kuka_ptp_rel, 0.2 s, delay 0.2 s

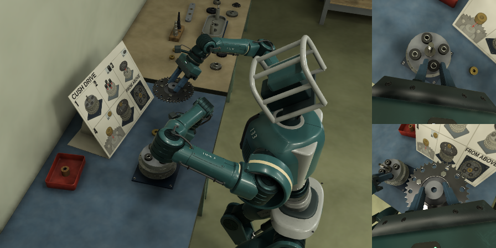R joints 90 61 -69 111 -85 71 4, 499 -194 1070, 43 45 -78, 73 -69 1, 43. L joints 109 11 -103 113 -103 98 129, 427 40 977, 50 30 -81, 49 -87 -2, 29. Torso joints 348. Base. Camera 4 1147 2168, 23 -70 -67, -94 -35 5

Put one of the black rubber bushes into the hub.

R: GRIP(33.2)
L: PTP_REL {A1 -0.38, A2 -0.10, A3 -0.36, A4 0.02, A5 -0.44, A6 -0.21, A7 0.26}
L: GRIP(0.0)
